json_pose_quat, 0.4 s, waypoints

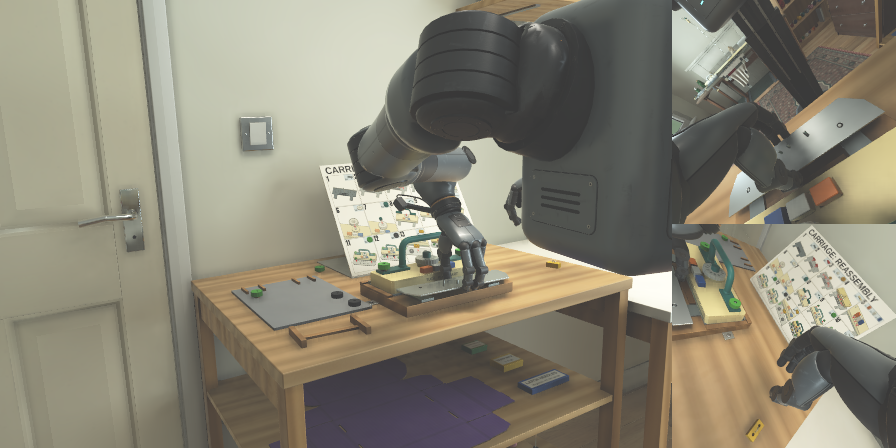R 703 -269 123, -1 -1 -100, 70 72 -1, 31, tips 17 23 124, 26 70 125, 6 71 125, -13 40 66. L 538 -4 47, 0 -1 -100, 98 22 -1, 51, tips 17 -9 123, 26 -76 125, 6 -76 125, -14 -43 56. Base. Camera -379 467 356, 96 -23 -18, -24 -97 -4
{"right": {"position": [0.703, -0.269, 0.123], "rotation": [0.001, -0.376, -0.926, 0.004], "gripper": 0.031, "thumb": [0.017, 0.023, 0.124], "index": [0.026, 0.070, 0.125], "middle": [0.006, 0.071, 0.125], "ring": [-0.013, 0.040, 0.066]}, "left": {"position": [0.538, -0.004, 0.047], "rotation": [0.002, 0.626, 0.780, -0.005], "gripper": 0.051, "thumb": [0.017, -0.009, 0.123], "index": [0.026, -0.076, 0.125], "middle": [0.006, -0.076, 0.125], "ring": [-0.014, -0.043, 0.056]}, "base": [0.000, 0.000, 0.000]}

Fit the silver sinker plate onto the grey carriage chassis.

{"right": {"index": [0.025, 0.070, 0.125]}, "left": {"position": [0.538, -0.004, 0.045], "gripper": 0.036, "thumb": [0.018, -0.028, 0.121], "index": [0.025, -0.067, 0.123], "middle": [0.006, -0.067, 0.122], "ring": [-0.013, -0.043, 0.057]}}
